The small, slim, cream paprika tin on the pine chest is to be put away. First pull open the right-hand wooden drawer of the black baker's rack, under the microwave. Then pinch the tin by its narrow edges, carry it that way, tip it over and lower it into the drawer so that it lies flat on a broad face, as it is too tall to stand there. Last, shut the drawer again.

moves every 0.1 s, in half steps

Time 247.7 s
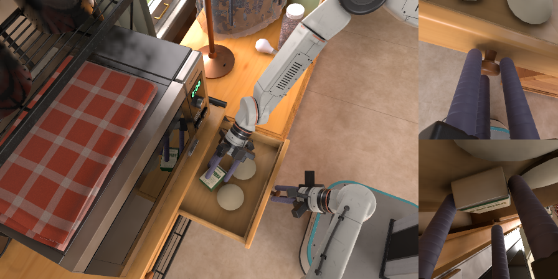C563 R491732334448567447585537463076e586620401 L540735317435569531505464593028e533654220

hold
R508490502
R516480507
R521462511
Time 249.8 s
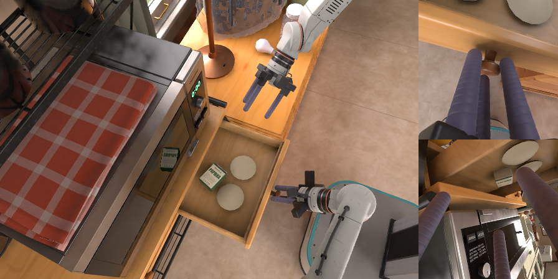C563 R524707379447567447585538463090e620590429 L540735317435569531505464593028e533654220

L495504499
L480504505
R500498500 L452504518
L426504532
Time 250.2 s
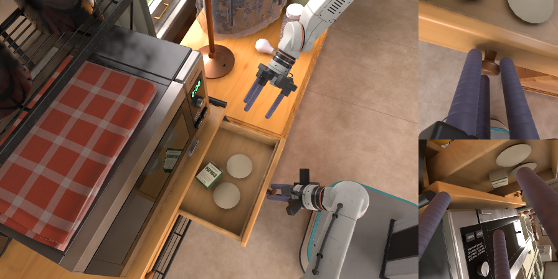C563 R524706379447567447585538463090e620590429 L535734319436571530505464593027e533652220

L411504538
L403504541
L401504542
R502498499 L405504540
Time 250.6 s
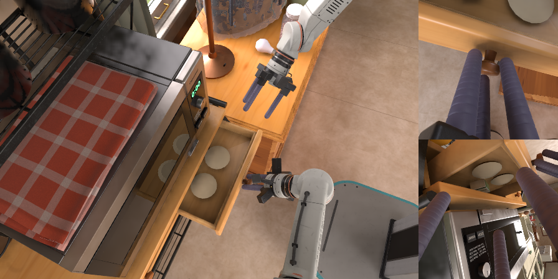C563 R524707379447567447585538463090e619590429 L516734328437571530505464593027e531650222

L405504540
L403504541
L403504541
L407504540e495512531
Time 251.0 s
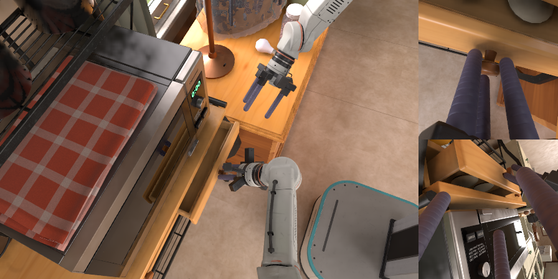C563 R524707379447567448585538463090e619590429 L497734337437571530505464593027e529648228

L418504534
L432504527
L450504519
L463504513
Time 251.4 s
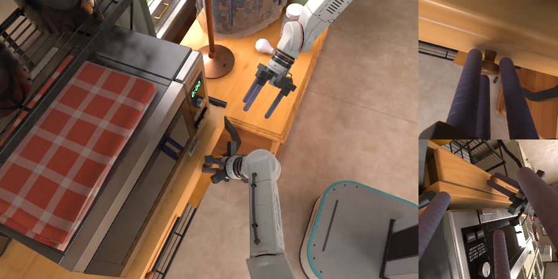C563 R524707379447567447585538463090e619590429 L486734342437571530505464593027e529649233

L470504509
L475504508
L476504507
L476504507
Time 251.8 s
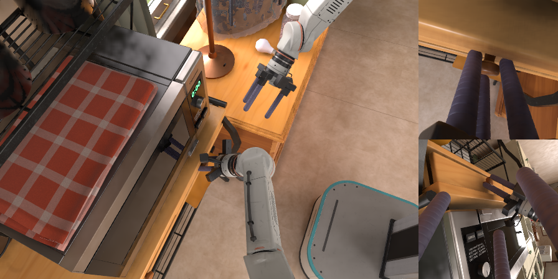C563 R524706379447567447585538463090e620590429 L482734344437571530505464593027e528649235

hold
hold
L495504499501500506516
L503502493501500506519
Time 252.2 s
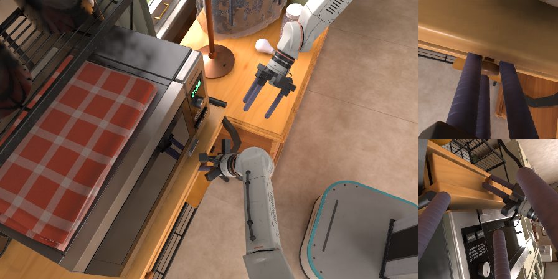C563 R524707379447567447585538463090e620590429 L482734344436571531505464593027e528649235

L516490488
L532472483500498504518
L546452479
L559446473501500502533
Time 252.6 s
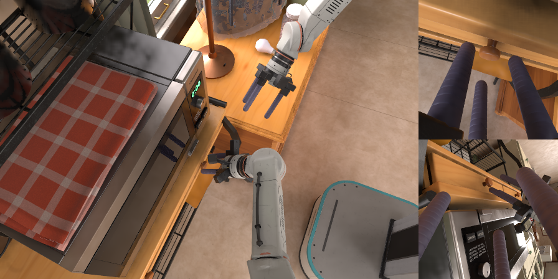C563 R524707379447567447585538463090e620589429 L490728340435570530505464593054e528646231

L572452468
R500500500 L574458464500500500525
L558470472
L539482483
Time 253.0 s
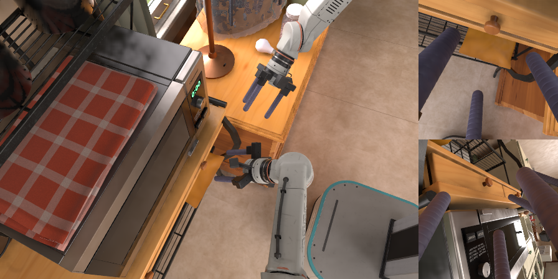C563 R524707379447567447585538463090e620590429 L503720334435569531505464593090e529641223

L519492493
hold
hold
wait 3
L503498501
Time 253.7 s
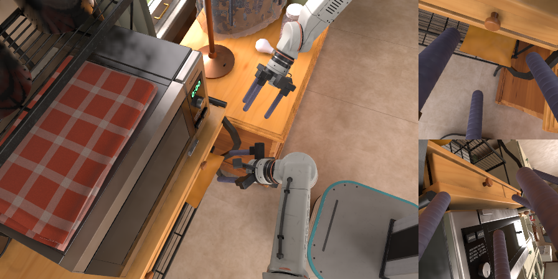C563 R524707379447567447585538463090e620590429 L505719333435570531505464593090e529641223

hold
hold
hold
hold
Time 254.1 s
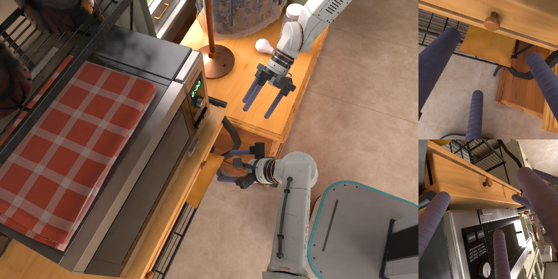C563 R524707379447567447585538463090e620590429 L505719333435570531505464593090e529641223

hold
hold
hold
hold
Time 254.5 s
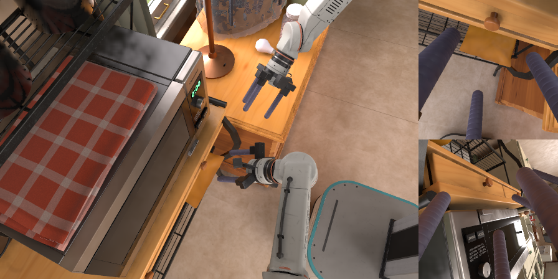C563 R524707379447567447585538463090e620590429 L505719333435570531505464593090e529641223

done
